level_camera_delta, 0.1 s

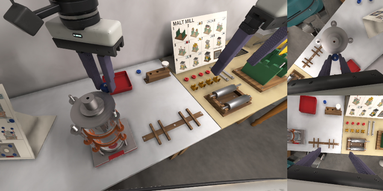R 255 205 276, -5 99 13, 94 0 33, 120. L -109 249 237, 0 100 0, -96 0 26, 29. Base. Head -4 51. Camera 523, 0 78 63, 100 0 0

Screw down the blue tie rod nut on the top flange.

R500500500 L500500499500554500515 B500500500
